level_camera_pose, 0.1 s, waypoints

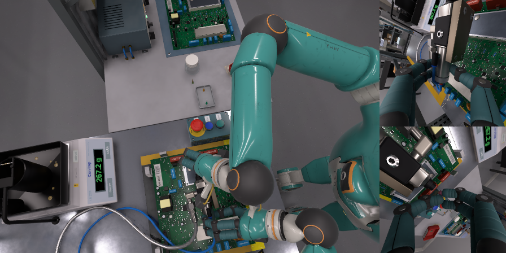R 0 585 121, -38 87 32, -82 -47 33, 0, tips 0 -7 129, 12 7 130, -12 5 129. L 38 619 -11, -81 59 6, 55 70 46, 22, tips 0 20 145, 12 -18 146, -12 -20 146. Camera 737, -2 93 35, 100 3 0
R500646280462587532418453533000t500500500i500500500m500500500 L510655247419559506555570546022t500500500i500500500m500500500

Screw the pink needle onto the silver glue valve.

R500647279462587532418453533000t500502500i500497499m500501500 L510655247419558507554570546009t500472486i500518493m500524489
